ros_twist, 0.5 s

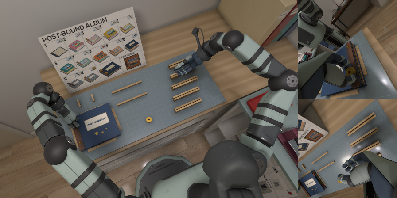R 507 -172 188, -1 96 -28, 16 -28 -95, 17, tips 13 24 104, 17 54 105, 3 54 105, -11 55 102. L 507 332 61, 0 0 -100, 92 38 0, 17, tips 13 -25 104, 20 -55 105, 5 -56 106, -8 -36 47. Base. Camera 154 119 952, 33 -15 -93, -40 -92 1

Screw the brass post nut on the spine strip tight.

right_twist: {linear: {x: 0.001, y: 0.000, z: 0.000}, angular: {x: 0.00, y: 0.00, z: 0.00}}
right_gripper: {position: 0.017}
right_thumb: {thumb_x: 0.000, thumb_y: 0.000, thumb_z: 0.000}
right_index: {index_x: 0.000, index_y: 0.000, index_z: 0.000}
right_middle: {middle_x: 0.000, middle_y: 0.000, middle_z: 0.000}
right_ring: {ring_x: 0.000, ring_y: 0.000, ring_z: 0.000}
left_twist: {linear: {x: -0.001, y: 0.000, z: 0.000}, angular: {x: 0.00, y: 0.01, z: 1.14}}
left_gripper: {position: 0.020}
left_thumb: {thumb_x: 0.005, thumb_y: 0.027, thumb_z: 0.008}
left_index: {index_x: 0.003, index_y: -0.013, index_z: 0.004}
left_middle: {middle_x: -0.001, middle_y: -0.018, middle_z: 0.007}
left_ring: {ring_x: 0.000, ring_y: 0.000, ring_z: 0.000}
cmd_vel: {linear: {x: 0.000, y: 0.000}, angular: {z: 0.000}}
